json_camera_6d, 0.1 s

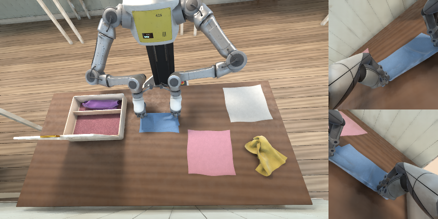R -130 31 1072, 9 43 90, 1 90 -43, 0, tips 17 42 135, 27 52 135, 7 53 136, -12 51 132. L 65 22 1057, 9 44 90, -1 -90 44, 0, tips 18 -45 135, 27 -54 136, 6 -55 136, -11 -51 132. Base. Camera 999, -9 -44 -89
{"right": {"position": [-0.130, 0.031, 1.072], "rotation": [0.996, -0.049, -0.080, 0.009, 0.901, -0.433], "gripper": 0.000, "thumb": [0.017, 0.042, 0.135], "index": [0.027, 0.052, 0.135], "middle": [0.007, 0.053, 0.136], "ring": [-0.012, 0.051, 0.132]}, "left": {"position": [0.065, 0.022, 1.057], "rotation": [-0.996, 0.050, 0.078, -0.010, -0.899, 0.438], "gripper": 0.000, "thumb": [0.018, -0.045, 0.135], "index": [0.027, -0.054, 0.136], "middle": [0.006, -0.055, 0.136], "ring": [-0.011, -0.051, 0.132]}, "base": [0.000, 0.000, 0.000]}

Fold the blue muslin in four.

{"right": {"position": [-0.129, 0.022, 1.087], "rotation": [0.996, -0.049, -0.080, 0.010, 0.902, -0.432], "gripper": 0.000, "thumb": [0.020, 0.066, 0.126], "index": [0.022, 0.040, 0.130], "middle": [0.006, 0.045, 0.132], "ring": [-0.012, 0.052, 0.132]}, "left": {"position": [0.066, 0.012, 1.072], "rotation": [-0.996, 0.049, 0.079, -0.010, -0.900, 0.436], "gripper": 0.000, "thumb": [0.020, -0.068, 0.125], "index": [0.022, -0.040, 0.130], "middle": [0.006, -0.048, 0.132], "ring": [-0.011, -0.052, 0.132]}, "base": [0.000, 0.000, 0.000]}
